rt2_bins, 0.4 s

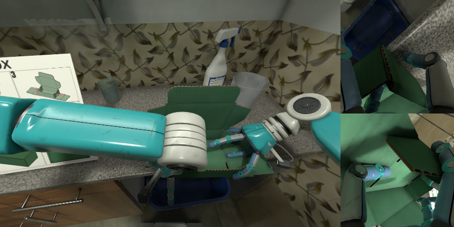R 345 -167 25, -10 70 -71, -3 71 70, 81, tips 0 -22 120, 67 0 122, 0 73 123, -70 0 121. L 317 18 19, 27 17 -95, -23 97 10, 31, tips 0 21 123, 94 0 110, 0 -23 124, -98 0 107. Base. Head 0 45. Camera 156 0 383, 71 0 -71, 0 -100 0

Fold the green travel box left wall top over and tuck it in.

0 128 128 128 128 128 128 57 128 128 128 128 128 128 128 128 128 128 128 128 125 129 161 105 123 136 199 128 128 128 129 128 127 128 130 128 129 128 129 128 128 128 128 128
